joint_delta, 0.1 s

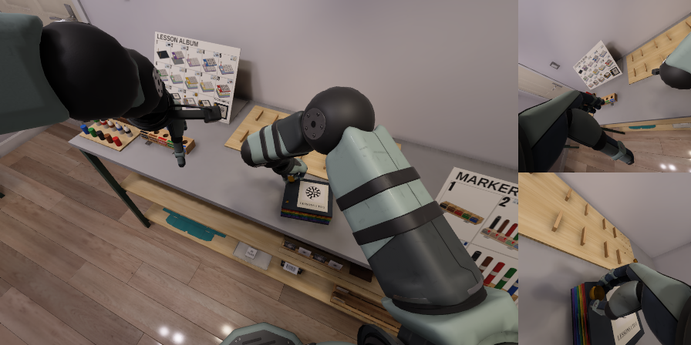R joints 115 -6 22 83 57 -18 60, 549 -212 870, -2 1 -100, 31 -95 -1, 19, tips 12 24 104, 20 56 105, 5 54 105, -8 36 47. L joints 158 13 53 110 53 -19 3, 476 62 1152, 0 0 -100, -100 0 0, 81, tips 13 10 103, 18 -89 104, 3 -89 105, -11 -90 102. Torso joints 729. Base. Camera 130 -16 1457, 62 -13 -77, -21 -98 0

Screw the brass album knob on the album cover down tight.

R432457482333596331561485t503510498i498493498m500497499r500500500 L501501501502500500501500 B500500500
